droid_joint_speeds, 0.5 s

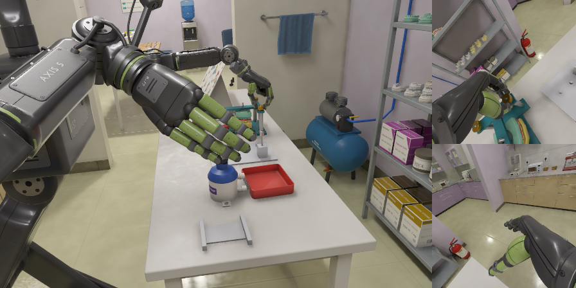R joints 93 80 -62 142 55 -106 141, 418 -344 328, 73 18 -66, 24 -97 0, 96, tips 15 -12 123, 21 106 124, 4 106 125, -13 107 122, -28 104 102. L joints 77 50 -70 65 78 -56 0, 649 369 119, 3 0 -100, -98 22 -3, 16, tips 17 -30 124, 24 -62 126, 6 -61 124, -10 -43 56, -22 -41 51. Torso joints 435. Base. Camera 355 -784 497, 9 91 -41, 99 -13 -6

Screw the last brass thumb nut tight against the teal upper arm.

[0.00, 0.00, 0.00, 0.00, 0.00, 0.00, 0.00, 0.00, 0.000, 0.000, 0.000, 0.000, 0.000, 0.000, 0.000, 0.000, 0.000, 0.000, 0.000, 0.000, 0.000, 0.000, 0.000, 0.00, -0.01, 0.02, -0.03, 0.06, -0.01, -0.11, 0.97, 0.007, 0.058, 0.026, 0.006, -0.032, 0.012, 0.001, -0.021, 0.011, 0.000, 0.000, 0.000, 0.000, 0.000, 0.000, 0.000, 0.000, 0.000, 0.000]
